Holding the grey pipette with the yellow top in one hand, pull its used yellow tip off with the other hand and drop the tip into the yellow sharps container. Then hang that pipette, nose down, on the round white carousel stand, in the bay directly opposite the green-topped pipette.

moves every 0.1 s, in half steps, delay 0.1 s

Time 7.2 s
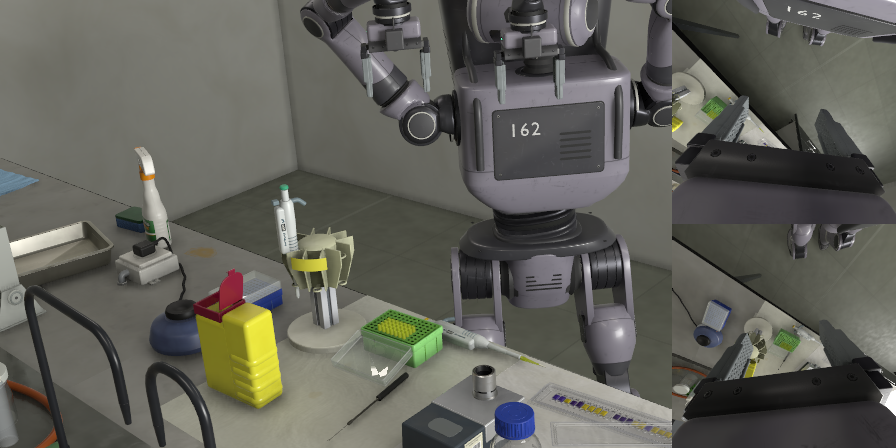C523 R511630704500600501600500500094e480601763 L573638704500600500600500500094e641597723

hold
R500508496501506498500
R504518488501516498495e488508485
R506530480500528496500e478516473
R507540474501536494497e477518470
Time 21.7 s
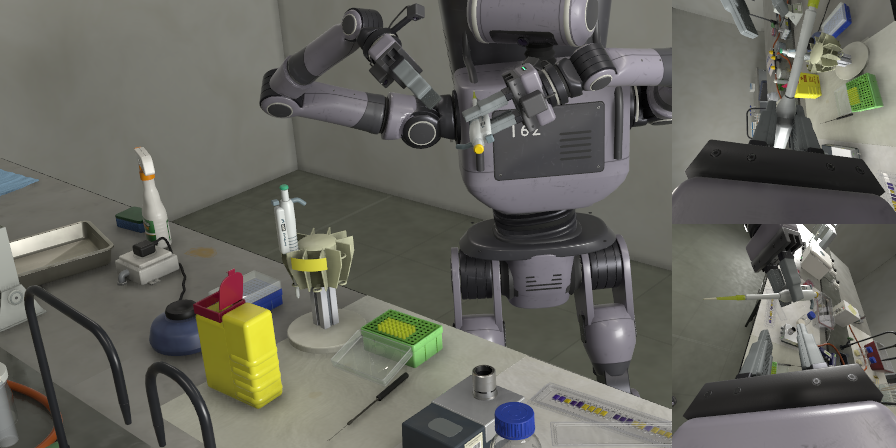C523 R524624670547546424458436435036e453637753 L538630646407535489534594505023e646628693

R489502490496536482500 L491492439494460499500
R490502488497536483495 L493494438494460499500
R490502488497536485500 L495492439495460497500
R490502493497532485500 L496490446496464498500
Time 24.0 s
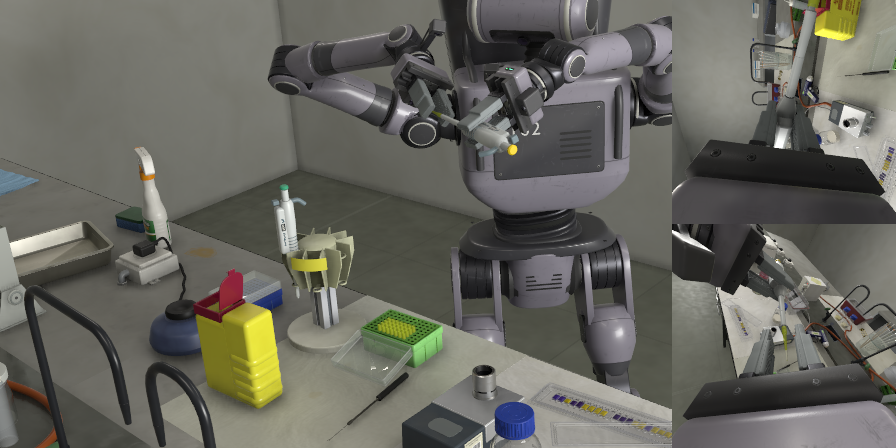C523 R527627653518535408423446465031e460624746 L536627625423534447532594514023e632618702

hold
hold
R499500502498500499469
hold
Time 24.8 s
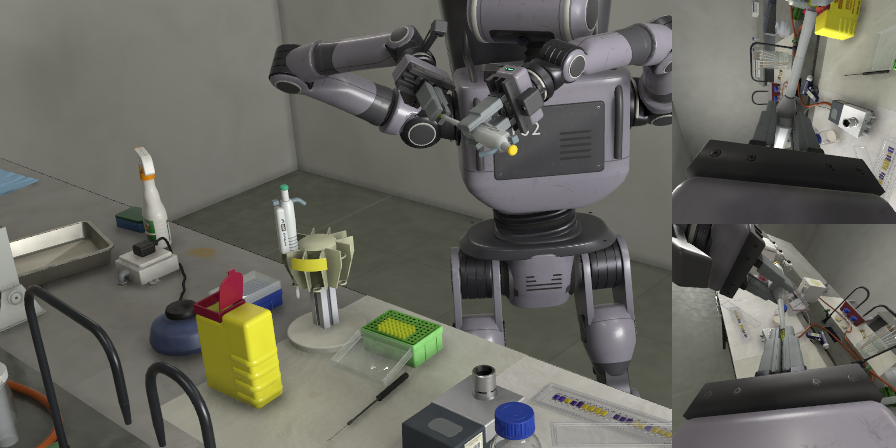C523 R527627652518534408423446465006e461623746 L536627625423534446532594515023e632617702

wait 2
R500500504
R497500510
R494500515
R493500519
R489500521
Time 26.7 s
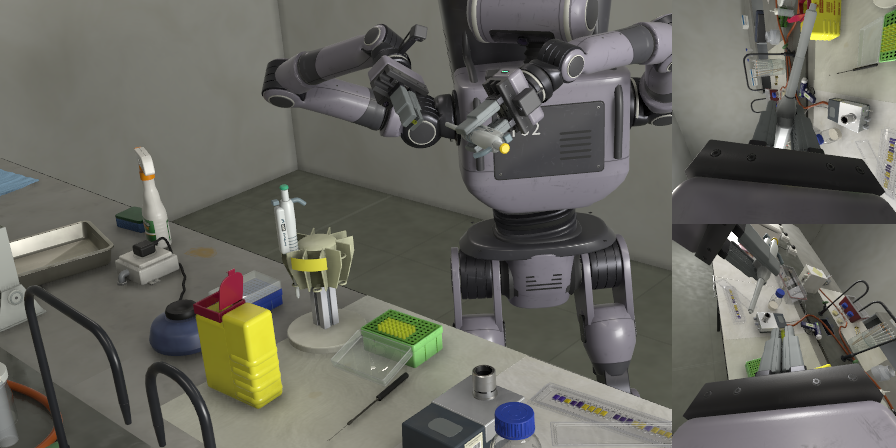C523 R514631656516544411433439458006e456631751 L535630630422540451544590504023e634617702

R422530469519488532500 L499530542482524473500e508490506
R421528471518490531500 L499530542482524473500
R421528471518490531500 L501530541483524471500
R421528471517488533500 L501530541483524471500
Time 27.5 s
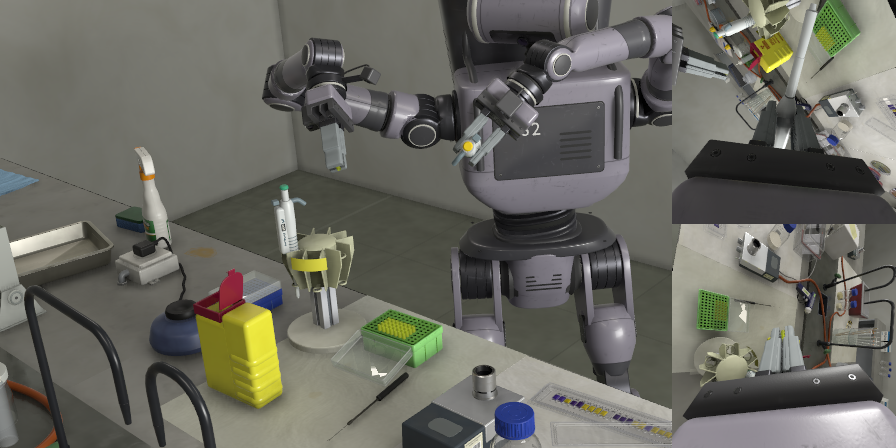C523 R481643644504570429473432432006e456632746 L535643648428560464570562464023e637614704

R419526470517490533500 L502532539483524471500
R421526471517490533500 L502532539485524472500
R421526471518488531500 L501530541484522474500
R419526470518488531500 L502528539482522473500
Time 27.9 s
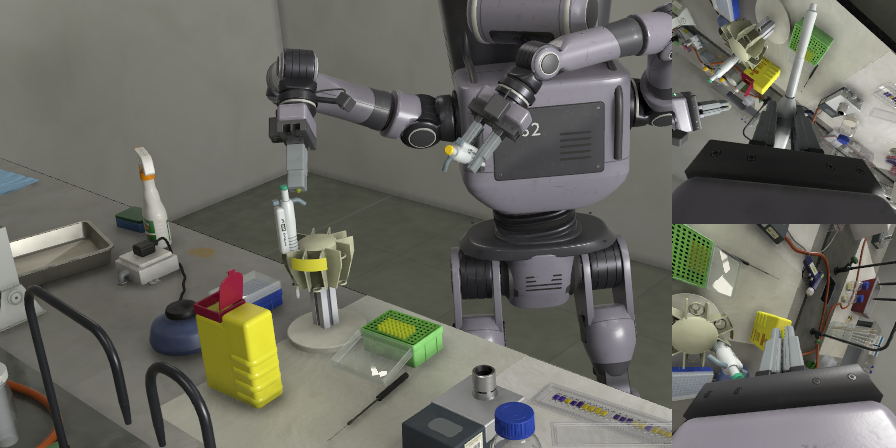C523 R463649637492578438494438422006e459630740 L536650656435569468572542445023e636612705

R419526470517488533500 L502530539483524471500
R419526470517488533500 L501530538483524471500
R419526470517490533500 L501530538482524473500e482486518
R419524470517490533500 L503530538482522473500
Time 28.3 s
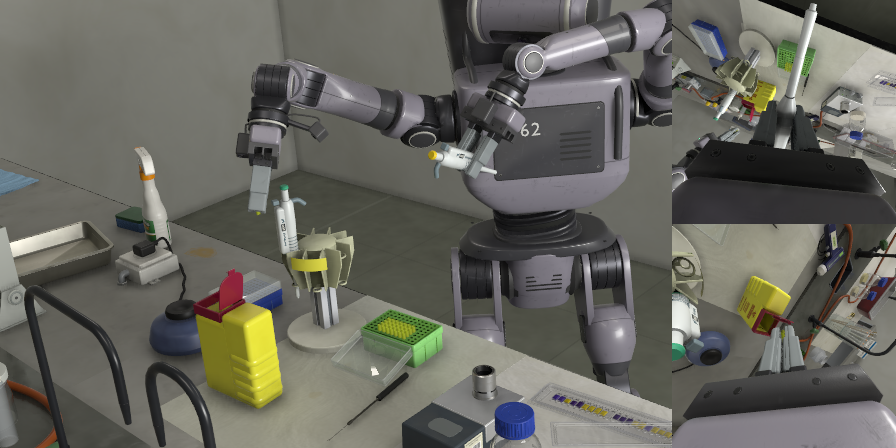C523 R448654632480582447513448415006e464627731 L536655663444577469568522431023e633610708

R421522471516488531500 L504528536484522474500
R434520475514490525500 L504524531487518478500
R449514481510494521500 L502516523490514484500
R474506489505496512500 L500510513494508490500
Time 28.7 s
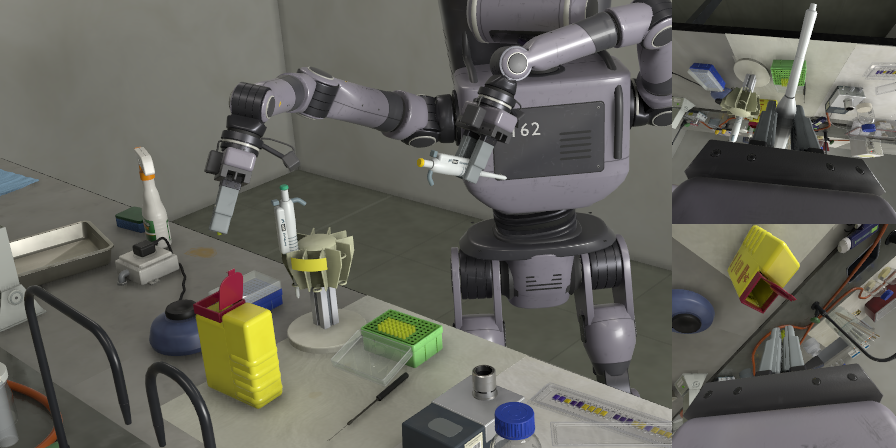C523 R431659626466583455530465411006e471629718 L537662671455583467558500418023e630608711

R491502495 L500502504
hold
hold
hold
hold
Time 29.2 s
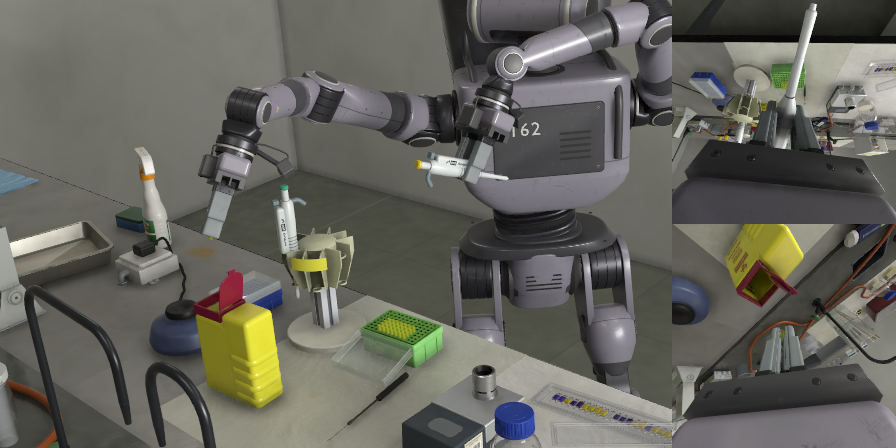C523 R429660625463582456532467411006e473630715 L537662672456584467556497417023e629608712

R498518499
R496538495
R494556495
R495564493e483526507
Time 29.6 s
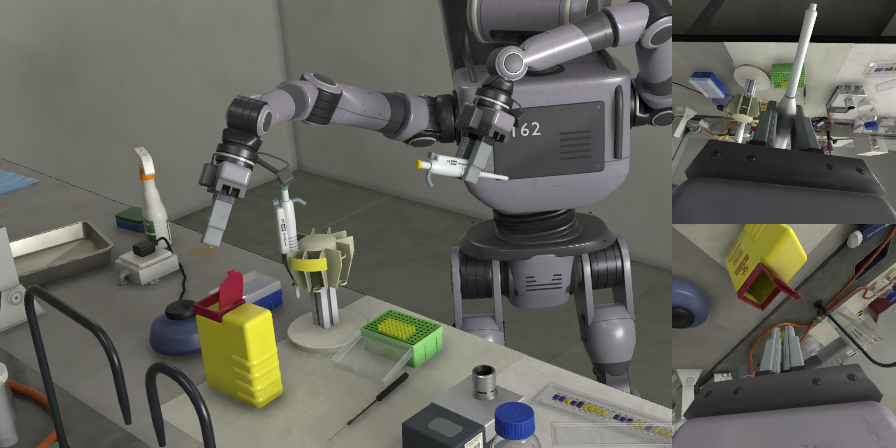C523 R428665624463582456532467411006e472631715 L537662672456584467556497417023e629608712

R496562495e483526507
R497554496499502502500e486520506
R499542497
R500530500500500500514
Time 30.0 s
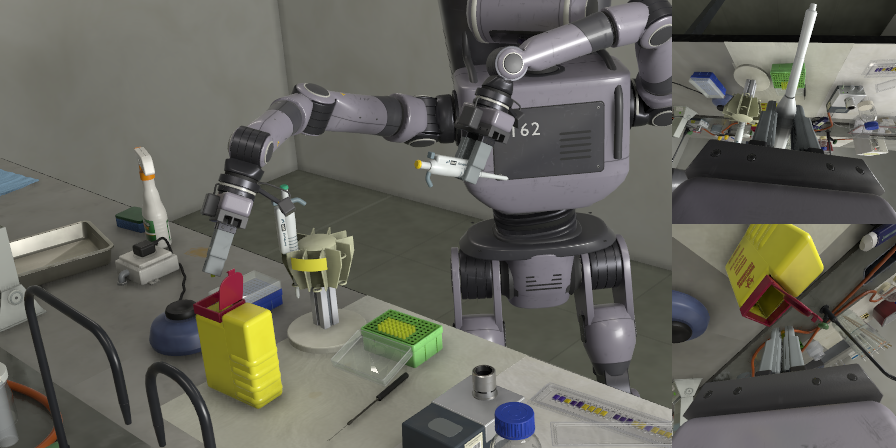C523 R428677623463582456532467411006e469636716 L537662672456584467556497417023e629608712

hold
R500504500
hold
hold
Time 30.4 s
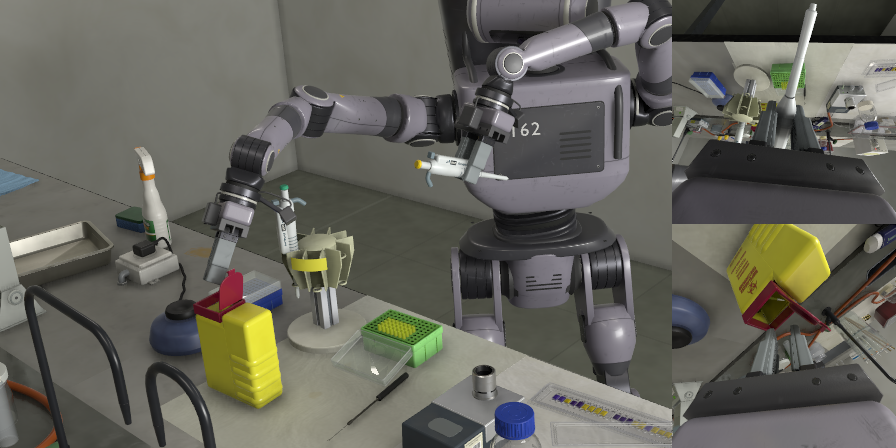C523 R427680623463582456532467411020e468637717 L537662672456584467556497417023e629608712

hold
hold
hold
R500474500
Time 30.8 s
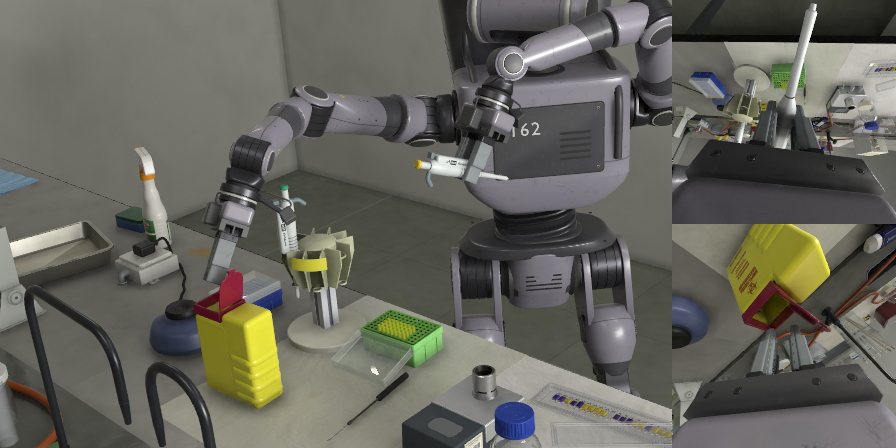C523 R427680623463582456532467411020e468637717 L537662672456584467556497417023e629608712

R502444501
R505418503
R511412505501498498503
R533424515505494491500
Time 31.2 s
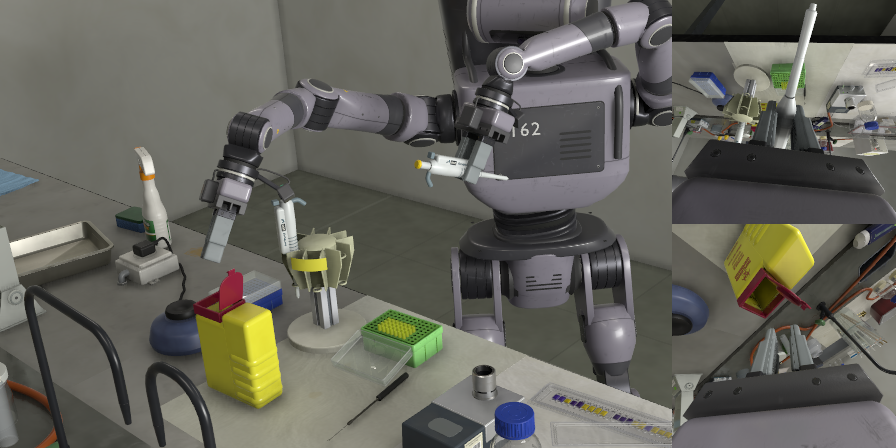C523 R428670623463582456532467411020e471634716 L537662672456584467556497417023e629608712

R561446527510488485505
R586464537514484480500
R602476546516482477508
R610482549517480475500e484484535
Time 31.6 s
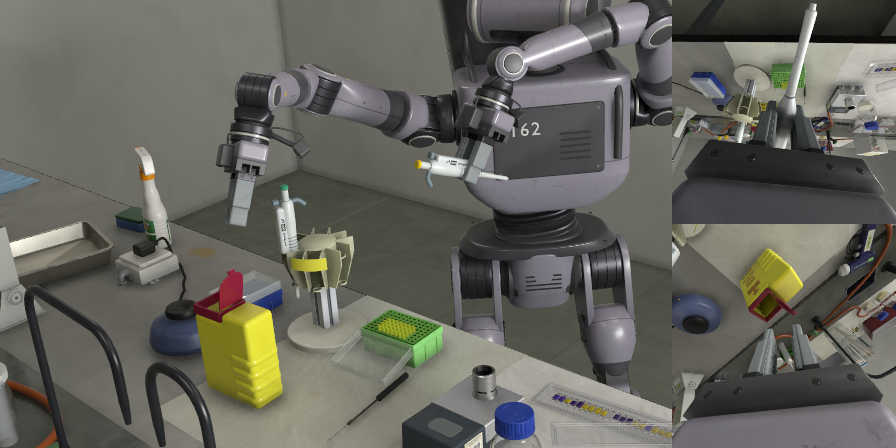C523 R442656629476588460536470412028e472627718 L537662672456584467556497417023e629608712

R611484550517480475503e486492527
R611484550518480473500
R611484550518480473503 L500498500499500502500
R610482552518478473500
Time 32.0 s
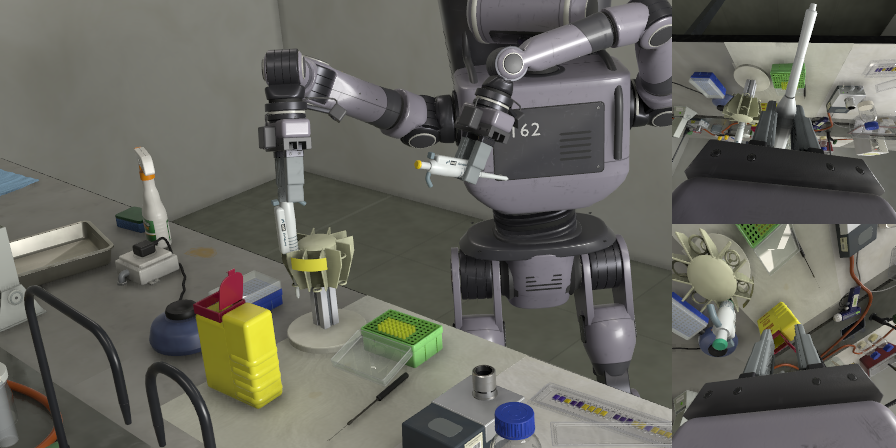C523 R465653640498595469544473414034e470624724 L537662672456584467556497417023e629608712

R610482552520478474503
R613480551520480474500
R613480551518480473500
R612480553518480473500e501498498
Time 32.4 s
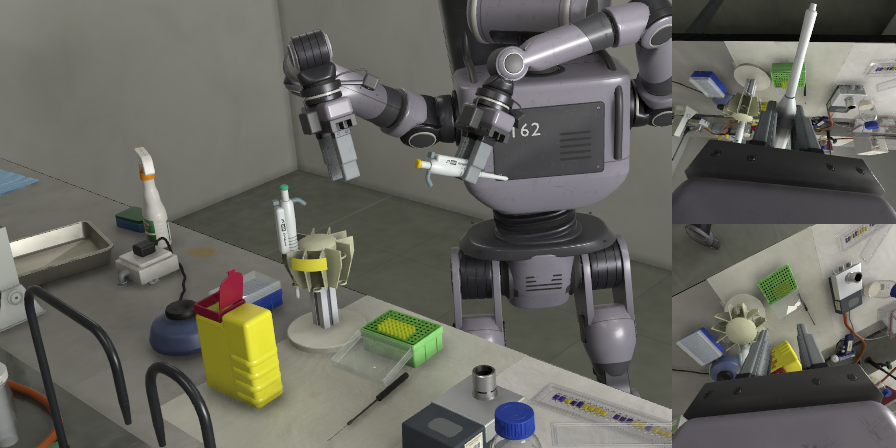C523 R488648650519597483551475418037e470622726 L537662672456583467556497417023e629608712

R608480553518480473505e504500493
R610480552518480473500e507498490
R609480551518480473500
R591482542515482479500
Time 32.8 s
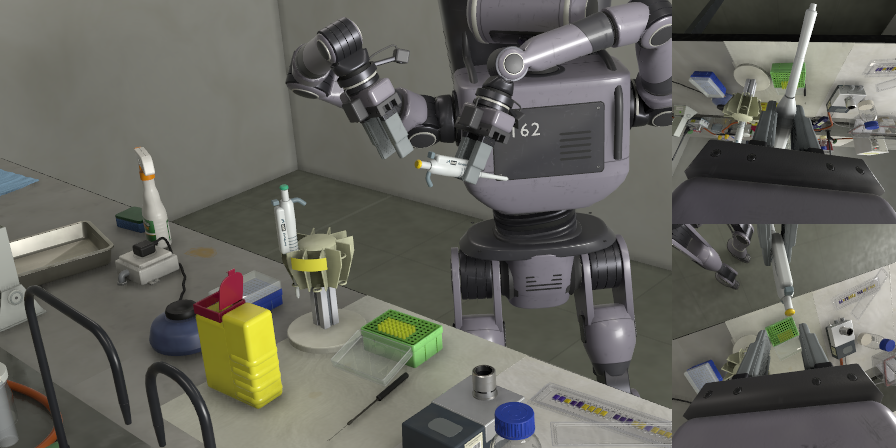C523 R511644661538592499558475423042e471621726 L537662672456583467556497417023e629608712

R567486532511488483500
R537492516507494490500
R512498506503498495503
L500500500
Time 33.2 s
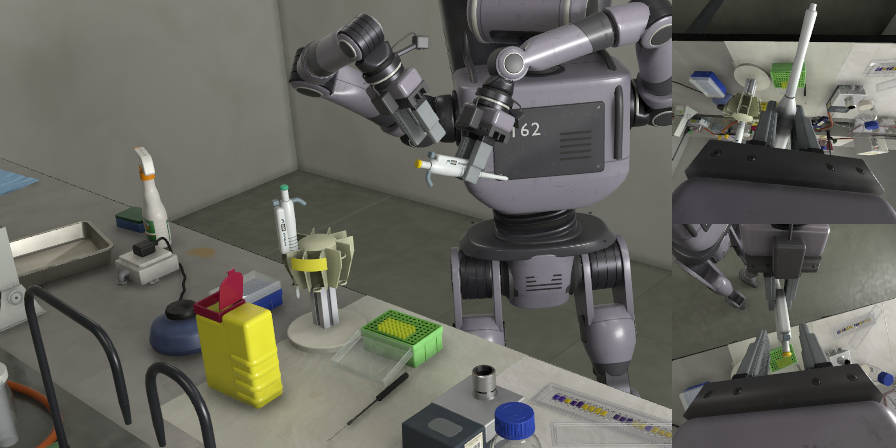C523 R523641667546588508562474426042e473620725 L537662672456583467556497417023e629608712

R500500500500500500500
hold
hold
hold
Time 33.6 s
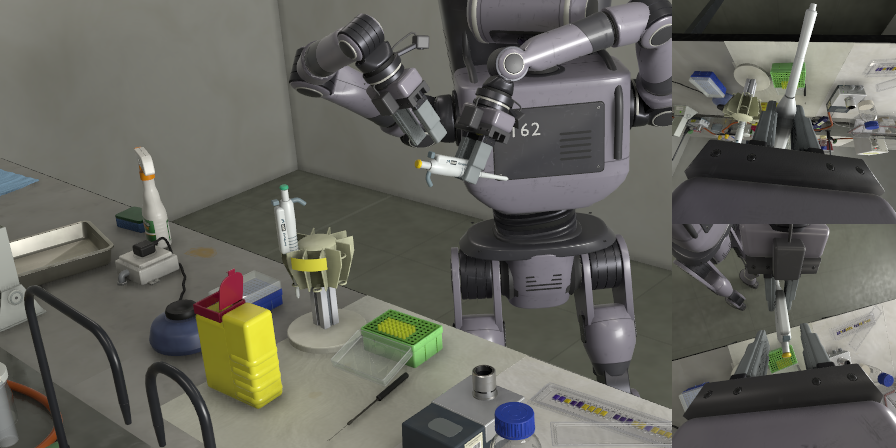C523 R523641667547588509562474426045e473620725 L537662672456583467556497417023e629608712

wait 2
R506518501
R513536502
R517548502
R521550504
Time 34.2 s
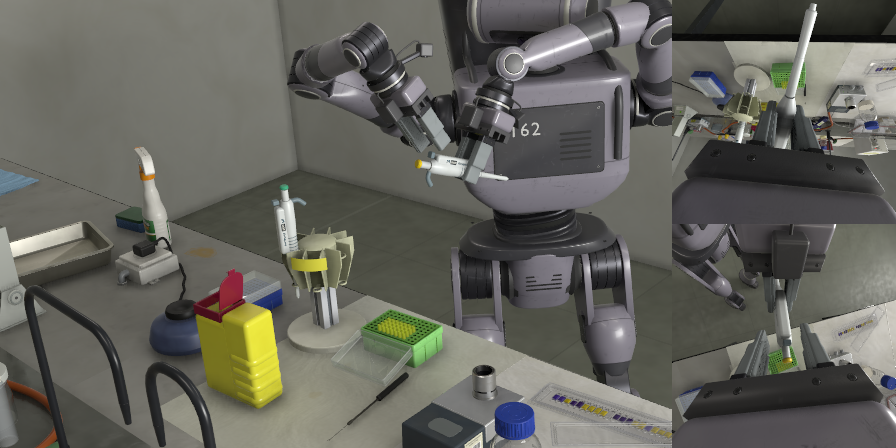C523 R525646667547588509562474426045e472621725 L537662672456583467556497417023e629608712

R522550505
R522546505
R519536503
R514526503
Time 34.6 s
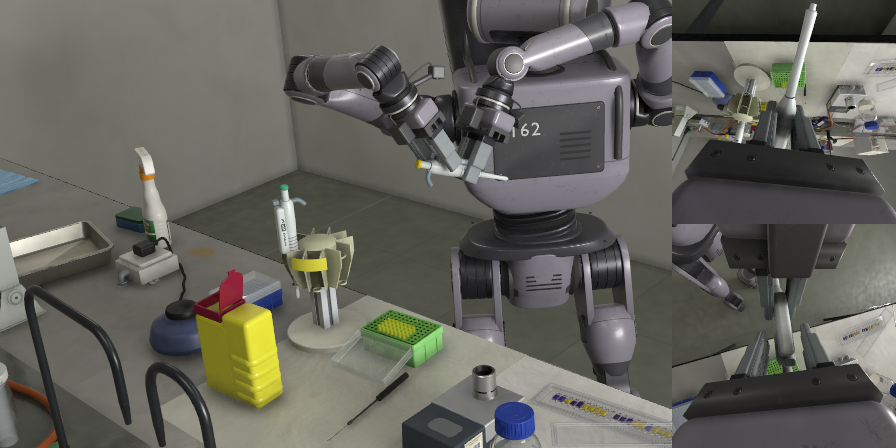C523 R530656668547588509562474426045e470624725 L537662672456583467556497417023e629608712

hold
R502504501
hold
R500500500500498500460
R500500500500498500460
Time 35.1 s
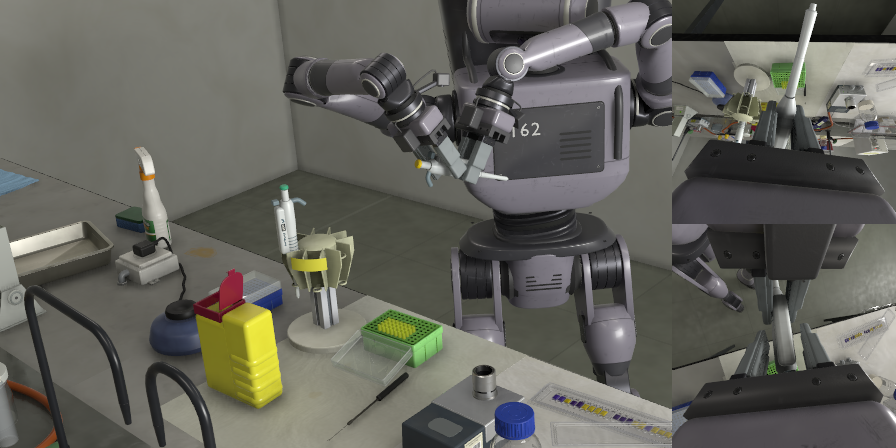C523 R531659669547588509562474426045e469625725 L537662672456583467556497417023e629608712

R500500500500500500460
hold
R500500500500500500490
R500500500500498500490
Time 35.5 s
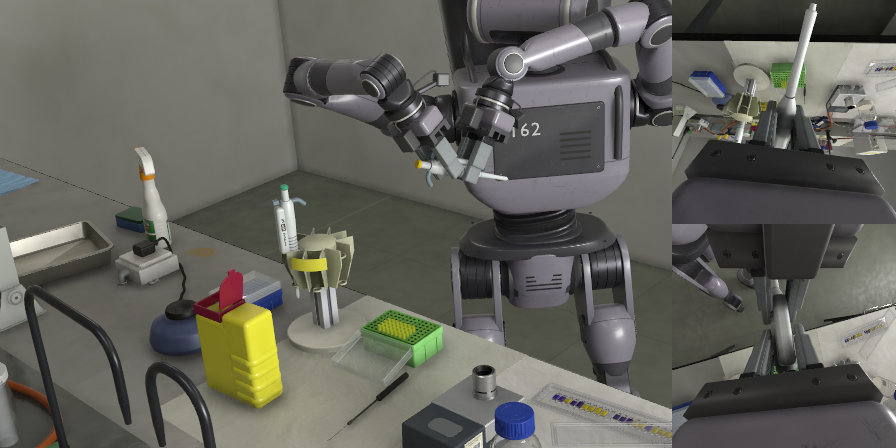C523 R531659669547588509562474426030e469625725 L537662672456583467556497417023e629607712

R500500500500498500490
hold
hold
L500500500502502501500
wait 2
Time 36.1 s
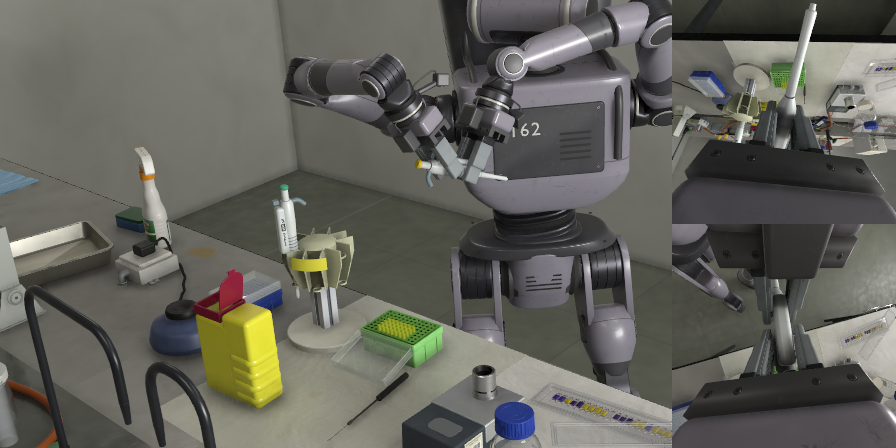C523 R531659668547588509562475426030e469625725 L537662672456583466556497417023e629608712

L502500501500502500521
hold
hold
hold
R500500500500500500490 L499500502
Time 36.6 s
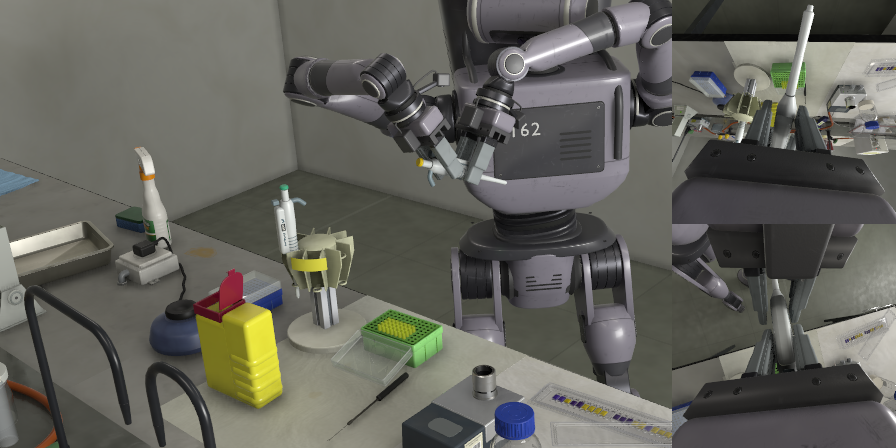C523 R531659669547588509562475426028e469625725 L537662672456583467556497417044e629608712

R500498500500500500490
R500498500500500500490 L501496503
L512478508
R500500500 L523456516
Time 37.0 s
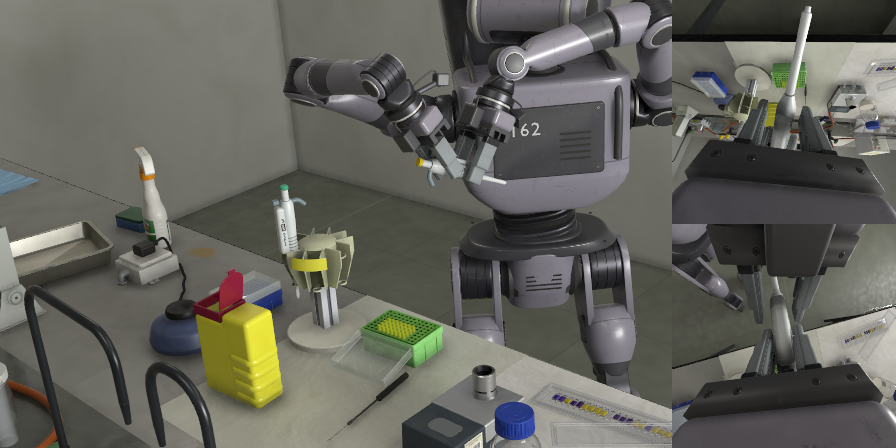C523 R531659668547588509562475426027e469625725 L537662673455583467555497417044e630608712

R499500502 L533438524
R493498501498502504500 L536432527e536470527
R479494498494504512500e496498507 L528448521e527476523
R461488498489504521500 L516470513
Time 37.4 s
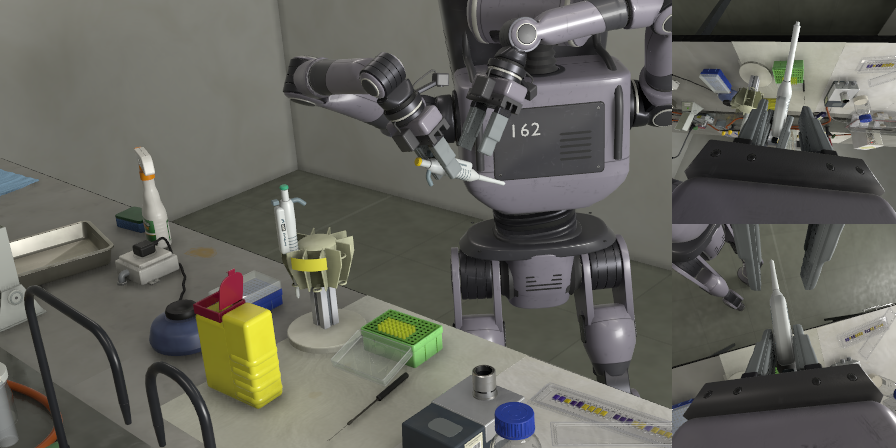C523 R530659668545589508562475426027e469625725 L544649678455583467555497417044e636603716

R448484496485506528500 L506490505
R442482495484508532500
R441482497484508535500
R441480497484508535500
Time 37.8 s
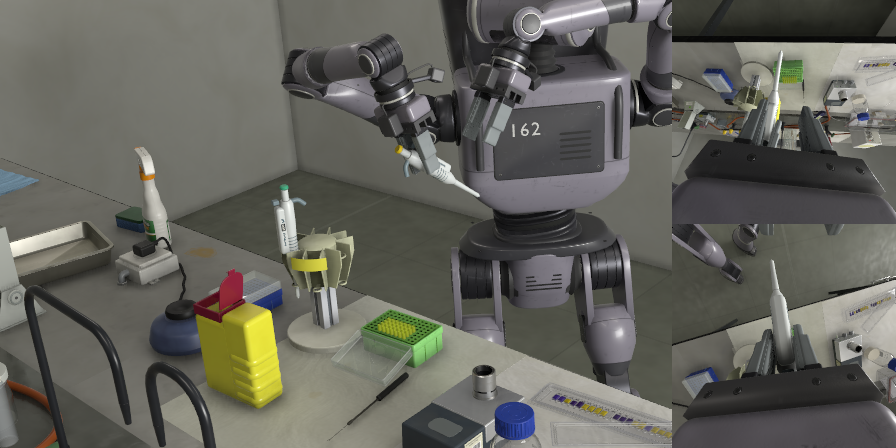C523 R519655668526597496563480425027e469622729 L545647679455583467555497417044e639601717

R439480496484506535500
R439480496484506532500
R438480498484508532500
R440478499483508534500e494494520
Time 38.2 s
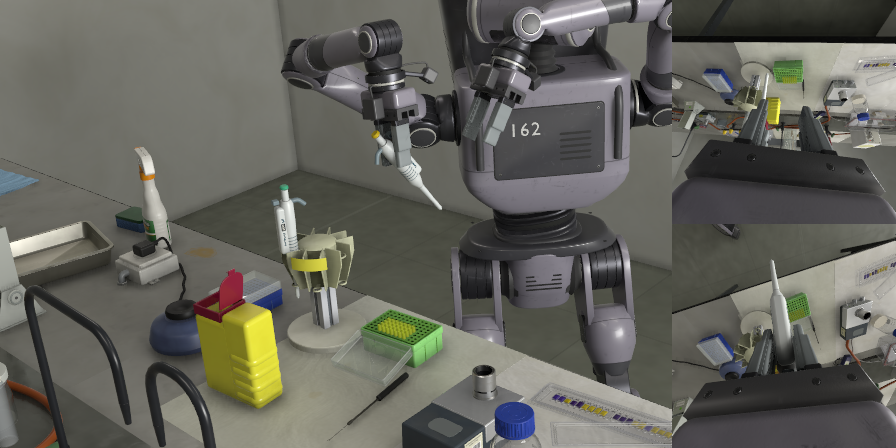C523 R506651667501599484564487424027e469618734 L545647679455583467555497417044e639601717

R440478499484508535500
R441478497483506534500
R439476496483506534500
R441474497483508534500
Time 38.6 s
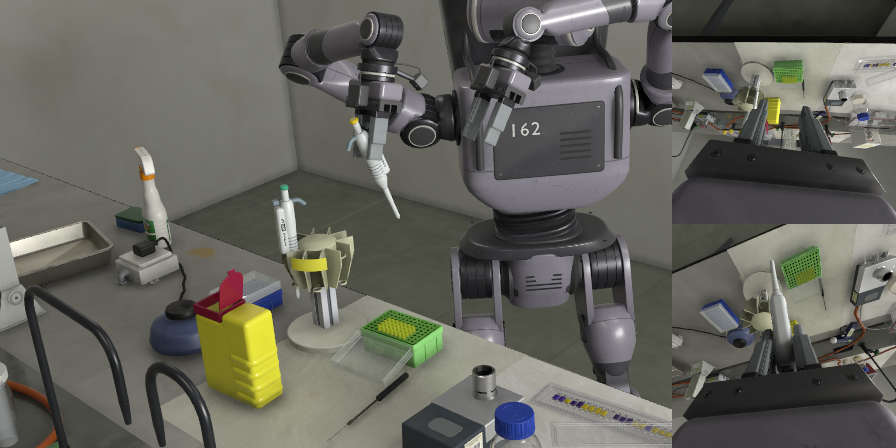C523 R493647666476593472563493422027e468617738 L545647679455583467555497417044e639601717

R440474499485508533500
R443476498485508533500
R452480498486506527500
R464484500490504520500
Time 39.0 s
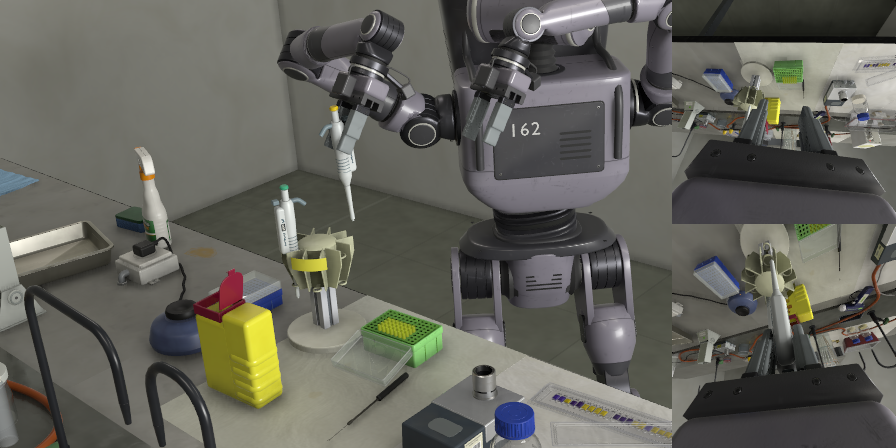C523 R481642666453581465559499419027e467616742 L545647679455583467555497417044e639601717

R481490502495502511500
hold
R500500500
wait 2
R503516499501498498500e494512495
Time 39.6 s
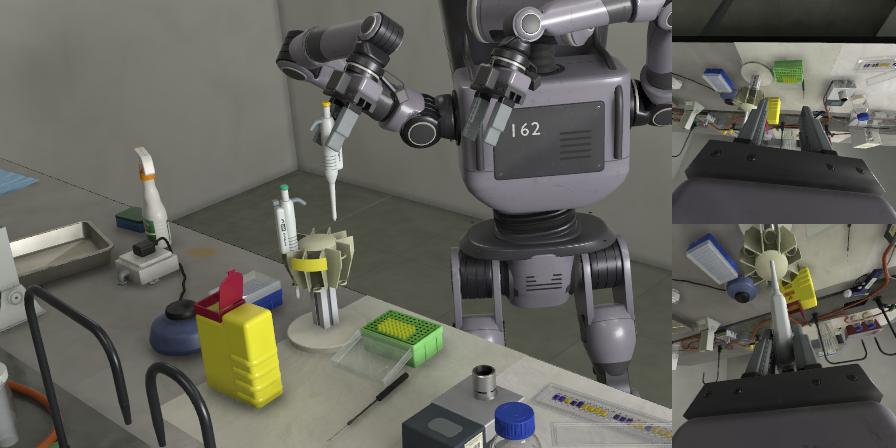C523 R477640666448576462558500419027e466616744 L545647679455583467555497417044e639601717

R504532497502498496500
R504548497503498495500
R503558499503496495500
R502564501
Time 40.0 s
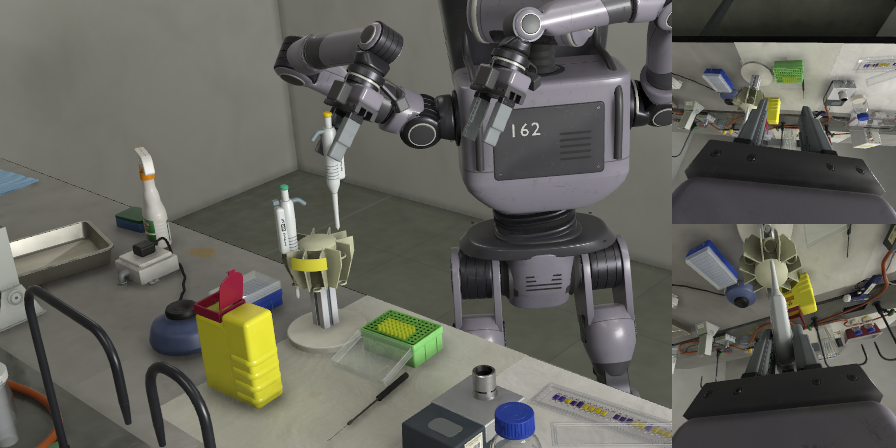C523 R478646665450578463559499419027e464619743 L545647679455583467555497417044e639601717

R500564500
R501560498
R500552500
R500536500e491518495
